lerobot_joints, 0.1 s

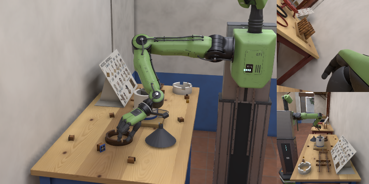R joints -42 97 116 -63 106, 441 -523 946, 20 -41 -89, 81 -45 38, 26, tips 15 18 125, 15 75 125, 6 44 74, -10 40 66. Torso joints 717. Base. Camera 1776 -195 1643, -92 -18 -34, -19 98 0
{"j1.pos": -41.8, "j2.pos": 96.7, "j3.pos": 116.5, "j4.pos": -63.4, "j5.pos": 106.3, "grip.pos": 27, "thumb_x.pos": 14.9, "thumb_y.pos": 18.2, "thumb_z.pos": 124.5, "index_x.pos": 15.0, "index_y.pos": 75.1, "index_z.pos": 125.3, "middle_x.pos": 6.1, "middle_y.pos": 43.6, "middle_z.pos": 73.7, "ring_x.pos": -10.1, "ring_y.pos": 40.2, "ring_z.pos": 65.8, "t1.pos": 716.9, "forward.pos": 0.0, "left.pos": 0.0, "turn_left.pos": 0.0}

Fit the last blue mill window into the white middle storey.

{"j1.pos": -43.2, "j2.pos": 96.2, "j3.pos": 114.9, "j4.pos": -67.2, "j5.pos": 114.3, "grip.pos": 27, "thumb_x.pos": 15.0, "thumb_y.pos": 18.2, "thumb_z.pos": 124.5, "index_x.pos": 15.0, "index_y.pos": 74.5, "index_z.pos": 125.2, "middle_x.pos": 6.2, "middle_y.pos": 43.6, "middle_z.pos": 73.7, "ring_x.pos": -10.0, "ring_y.pos": 40.2, "ring_z.pos": 65.3, "t1.pos": 716.8, "forward.pos": 0.0, "left.pos": 0.0, "turn_left.pos": 0.0}
